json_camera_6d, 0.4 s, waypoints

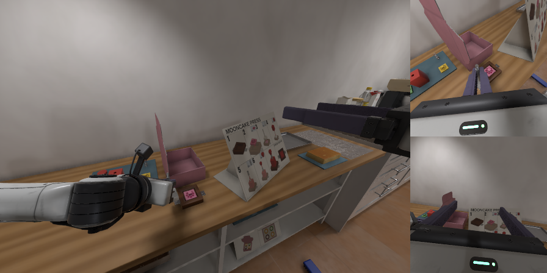R 233 -59 308, -48 -30 82, 88 -17 45, 128. L -117 154 453, 16 23 96, 98 9 -19, 8. Base. Camera 462, 0 -91 -42
{"right": {"position": [0.233, -0.059, 0.308], "rotation": [-0.002, -0.937, -0.348, 0.876, -0.169, 0.451], "gripper": 0.128}, "left": {"position": [-0.117, 0.154, 0.453], "rotation": [0.129, -0.969, 0.212, 0.979, 0.090, -0.185], "gripper": 0.008}, "base": [0.000, 0.000, 0.000]}

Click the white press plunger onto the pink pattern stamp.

{"right": {"position": [0.233, -0.059, 0.309], "rotation": [-0.002, -0.937, -0.348, 0.876, -0.169, 0.451], "gripper": 0.128}, "left": {"position": [-0.064, 0.151, 0.511], "rotation": [0.159, -0.966, 0.205, 0.965, 0.108, -0.240], "gripper": 0.000}, "base": [0.000, 0.000, 0.000]}
